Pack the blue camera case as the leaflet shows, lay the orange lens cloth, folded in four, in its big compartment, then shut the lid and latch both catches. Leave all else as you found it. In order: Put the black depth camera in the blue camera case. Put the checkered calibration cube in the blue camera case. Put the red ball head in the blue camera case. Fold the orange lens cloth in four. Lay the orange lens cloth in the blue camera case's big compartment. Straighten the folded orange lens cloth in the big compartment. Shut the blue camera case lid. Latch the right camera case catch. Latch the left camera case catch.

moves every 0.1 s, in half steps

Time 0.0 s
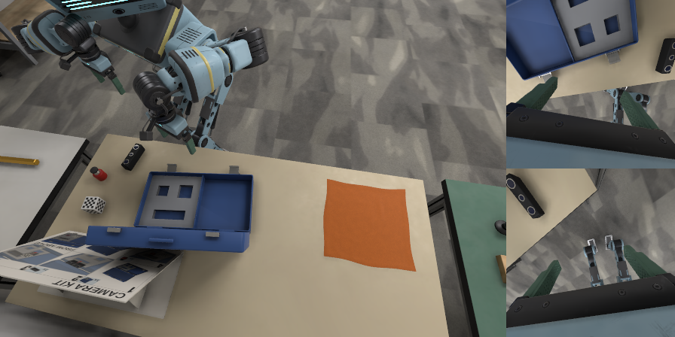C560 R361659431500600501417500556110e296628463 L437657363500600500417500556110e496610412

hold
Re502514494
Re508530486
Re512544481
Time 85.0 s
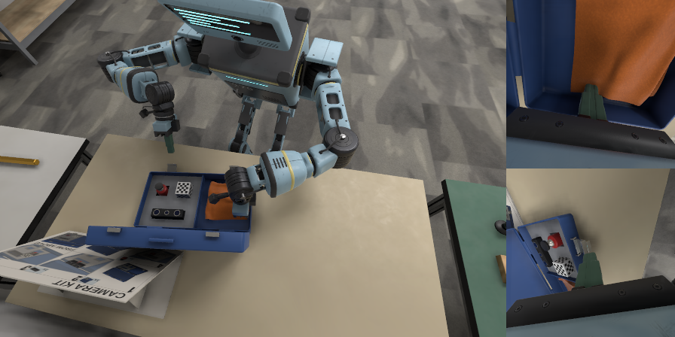C560 R417690376497586450504550586000e361653453 L487704322500600500506500600000e559650350

L499506485500498500500
L497506486
L498506488
hold
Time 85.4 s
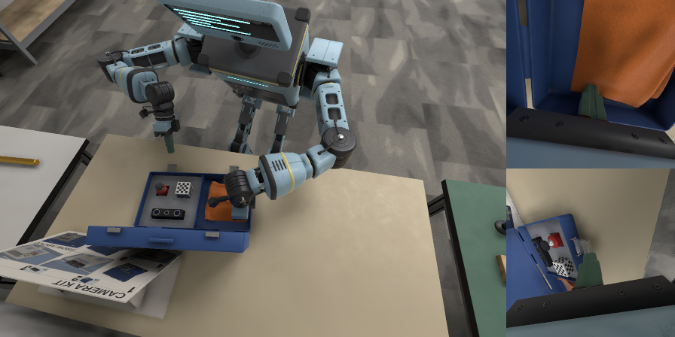C560 R417690376497586450504550586000e361653453 L487704320500600500505500600000e558650350

hold
hold
L499496498
L500488500499500498500
L502484506500500487500
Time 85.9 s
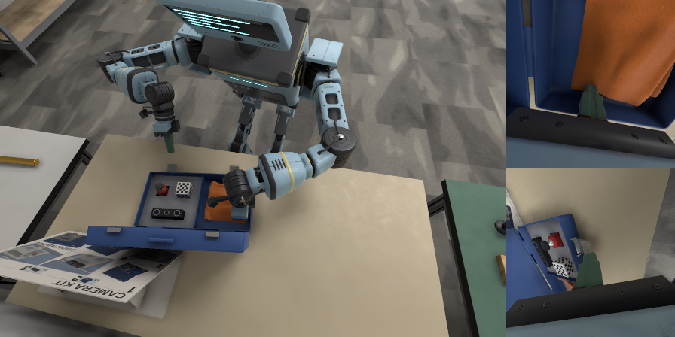C560 R417690376497586450504550586000e361653453 L487703320500600500505500600000e558649350

L505484513497500475500
L504488518496500467500
L506494521497502465500
L507498519499502464500
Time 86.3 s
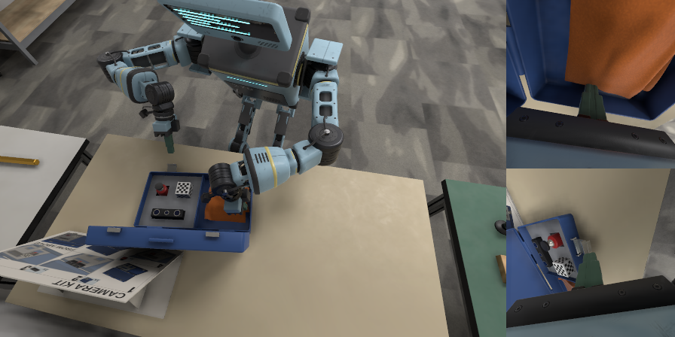C560 R417690376497586450504550586000e361653453 L488700324522598498505501600000e549646351

L506504517499500468500e450480510
L502510512499500481500e469484507
L501512504e486492503
L502512499e498500501
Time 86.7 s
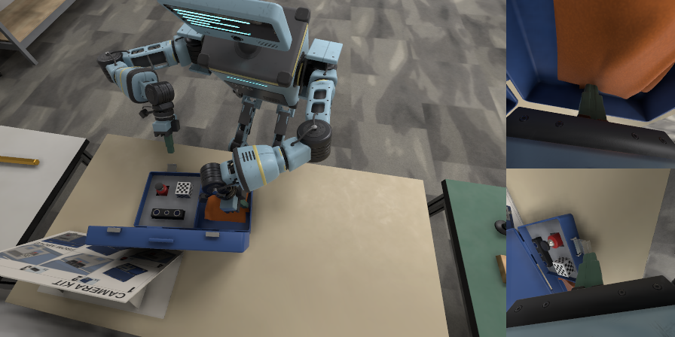C560 R417689376497586450504550586000e361653453 L489702326536593498506500600000e541643352

Le500498500
hold
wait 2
L500502500
hold
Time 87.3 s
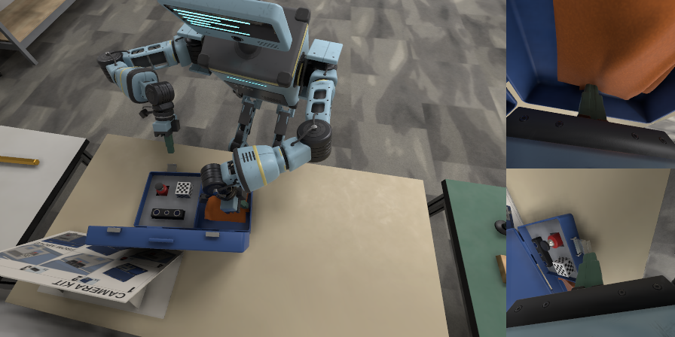C560 R417690376497586450504550586000e361653453 L489703326536593498506500600000e541643352

L503504501
L502504499
L500504494
L500504489
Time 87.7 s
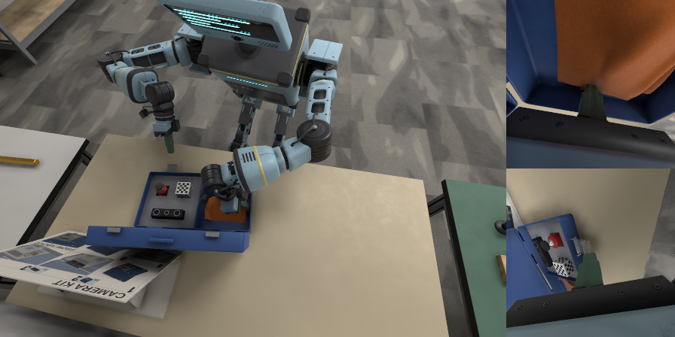C560 R417690376497586450504550586000e361653453 L489703325536593498506500600000e541644352

L501504485
L500504483
L499504485
L499504485
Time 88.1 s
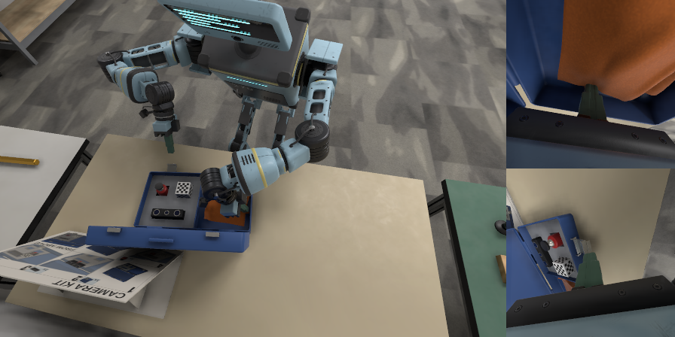C560 R417690376497586450504550586000e361653453 L489703322536593498506500600000e540644353

L499504485
L498506484
L498506484
L501504485
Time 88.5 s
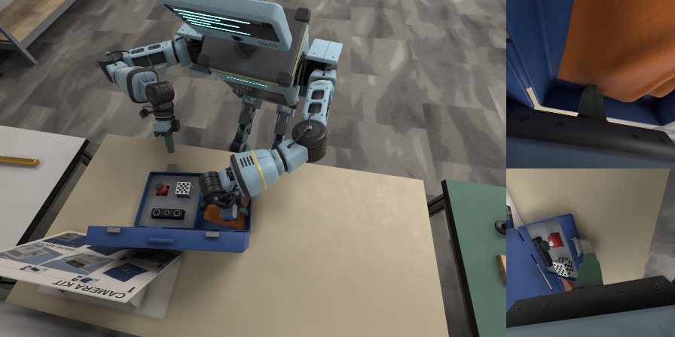C560 R417690376497586450504550586000e361653453 L488703319536593498506500600000e538645353

L501506485
L499504485
L498504490
hold
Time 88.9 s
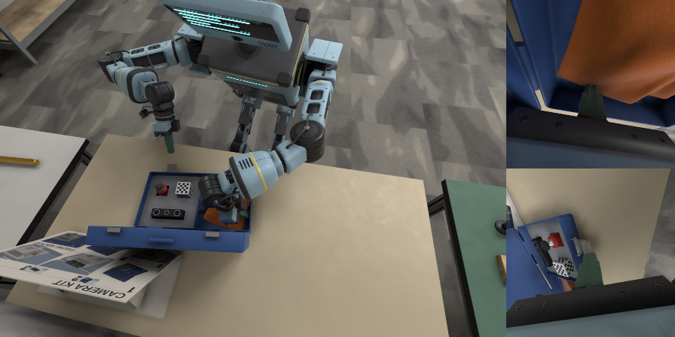C560 R417690376497586450504550586000e361653453 L488703317536593498506500600000e537645353

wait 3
L499496498
L500486500500500500511
L500480504499500498500
L500480513500500494529
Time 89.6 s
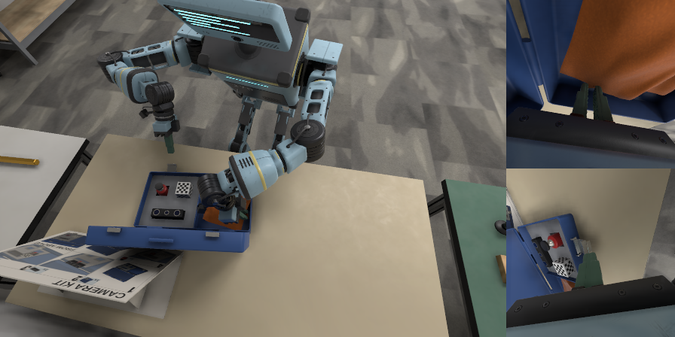C560 R417690376497586450504550586000e361653453 L488701317536593498506500600011e537644353

L500490523500500489500
L498500529501500487530e481486507
L500506530503500484500e474480510
L500506530503500484513e476482511
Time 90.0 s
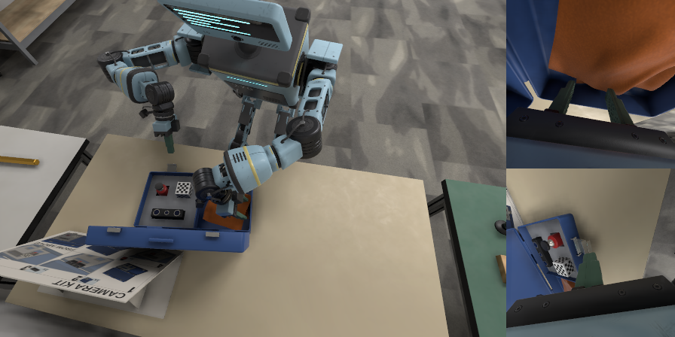C560 R417690376497586450504550586000e361653453 L488700323545589498506499600055e534641355

L500514522
L500518511500498496500
L501520504
L501516502
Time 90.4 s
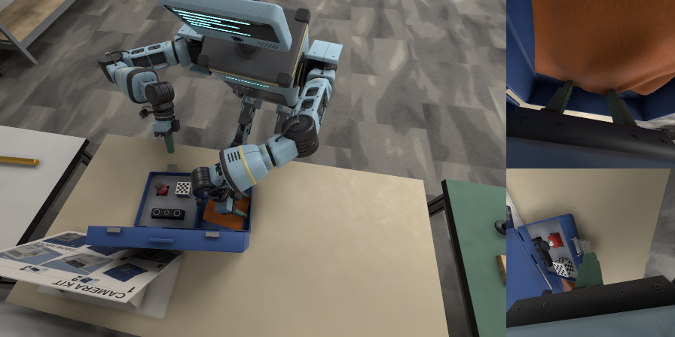C560 R417690376497586450504550586000e361653453 L488703326550587499505498600060e531641356

L501514502
hold
L501514502504502499497
L501514502504502499490
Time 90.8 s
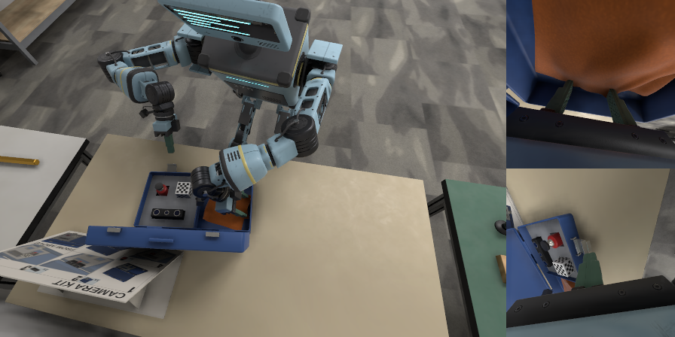C560 R417690376497586450504550586000e361653453 L488703326550586498505499600060e531642356

L501514502503500501490
L501514502503500501490
L501514502504500500509
hold
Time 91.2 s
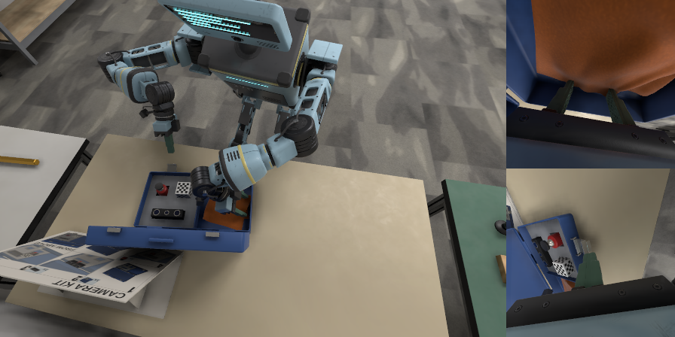C560 R417690376497586450504550586000e361653453 L488703326550586498505500600058e531642356

hold
hold
L500512500504500509500
L499510498503500525500
